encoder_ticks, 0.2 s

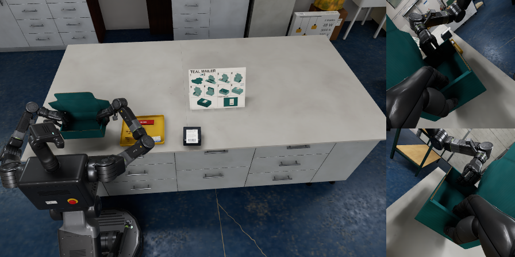R joints 61 31 -40 86 -85 84 132, 501 -96 135, 1 21 -98, 0 98 21, 3, tips 14 36 124, 21 54 125, 3 55 125, -13 55 122, -29 57 110. L joints 58 34 -32 83 96 -92 -54, 502 152 135, -1 -20 -98, 2 98 -20, 3, tips 16 -35 124, 23 -54 125, 4 -54 125, -12 -54 121, -27 -56 109. Torso joints 274. Base. Camera -705 -598 1466, 65 -5 -76, -8 -100 0
2742,2402,1595,3027,1085,3007,3547,3,14,36,124,21,54,125,3,55,125,-13,55,122,-29,57,110,2712,2430,1679,2992,3142,999,1434,3,16,-35,124,23,-54,125,4,-54,125,-12,-54,121,-27,-56,109,274,0,0,2048

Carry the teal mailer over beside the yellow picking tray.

2711,2396,1586,2988,1072,2979,3493,0,19,75,103,19,30,112,4,44,119,-12,48,118,-27,51,108,2681,2417,1671,2958,3118,1033,1384,0,20,-71,105,20,-34,115,5,-42,118,-11,-42,115,-27,-54,108,274,0,0,2048
